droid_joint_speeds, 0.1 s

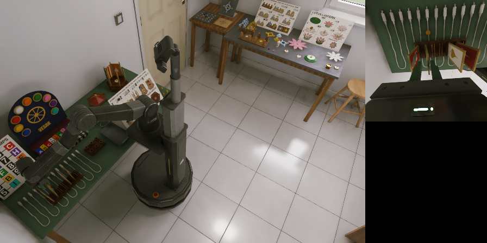R joints -78 67 40 0 73 78, 269 681 161, 0 0 -100, 0 -100 0, 23. Torso joints 506. Base. Camera -686 750 1469, 33 -53 -78, -84 -54 1

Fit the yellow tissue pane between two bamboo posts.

[0.00, 0.05, 0.02, 0.00, -0.07, 0.00, 0.79, 0.001, 0.000, 0.000, 0.00]
